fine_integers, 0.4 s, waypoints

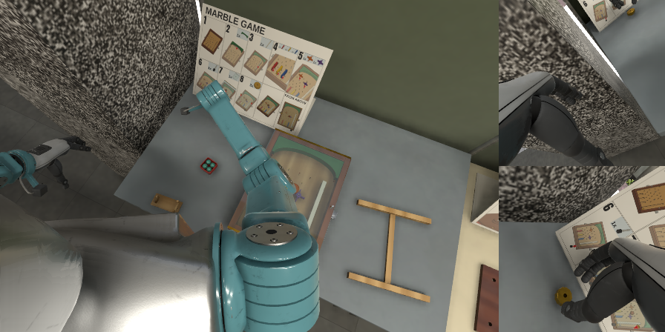R 587 -145 52, 0 0 -100, 100 -1 0, 42, tips 15 18 125, 23 75 126, 7 75 125. L 371 241 127, 0 0 -100, -95 32 0, 96, tips 15 12 123, 21 -106 124, 4 -106 125. Base. Camera 42 -210 808, 39 -4 -92, -8 -100 1
58730,-14476,5184,-22304,-22117,-11,4175,1512,1838,12450,2344,7516,12568,664,7510,12550,37112,24098,12709,18305,-25514,20,9600,1516,1197,12310,2119,-10565,12424,411,-10618,12530,0,0,0

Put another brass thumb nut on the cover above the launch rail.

58667,-14650,1656,-22302,-22115,2,3793,1521,1979,12423,2344,7219,12518,662,7308,12524,37131,24091,12727,18306,-25516,19,9600,1516,1194,12311,2121,-10562,12426,411,-10615,12531,-24,0,0
